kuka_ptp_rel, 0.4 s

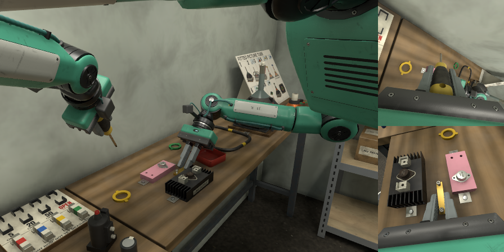R joints 29 7 -46 80 -112 78 -69, 496 105 16, -25 67 -70, 94 35 0, 14. L joints 44 86 -68 130 52 -32 96, 490 331 196, 59 -37 -72, 39 -66 65, 31. Torso joints 686. Camera -116 492 414, 78 -51 -35, -55 -83 0

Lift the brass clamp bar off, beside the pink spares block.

R: PTP_REL {A1 -0.43, A2 -0.40, A3 0.82, A4 0.28, A5 -0.69, A6 0.72, A7 0.00}
R: GRIP(27.7)
L: GRIP(0.0)
